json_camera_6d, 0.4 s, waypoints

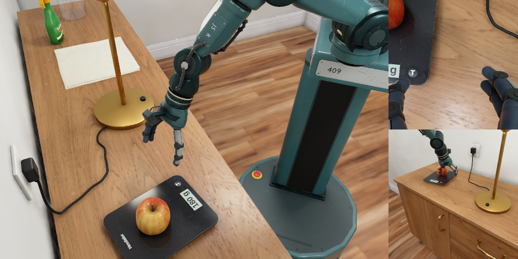R -83 40 806, -35 80 48, -71 -56 42, 84, tips 0 -59 123, 10 40 126, -10 40 127. Camera 1492, 0 -72 -70
{"arm": {"position": [-0.083, 0.040, 0.806], "rotation": [-0.612, 0.193, -0.767, -0.709, -0.565, 0.423], "gripper": 0.084, "thumb": [0.000, -0.059, 0.123], "index": [0.010, 0.040, 0.126], "middle": [-0.010, 0.040, 0.127]}}

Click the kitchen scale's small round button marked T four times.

{"arm": {"position": [-0.063, -0.015, 0.769], "rotation": [-0.613, 0.196, -0.766, -0.709, -0.563, 0.423], "gripper": 0.106, "thumb": [0.000, -0.063, 0.122], "index": [0.010, 0.062, 0.123], "middle": [-0.010, 0.063, 0.124]}}
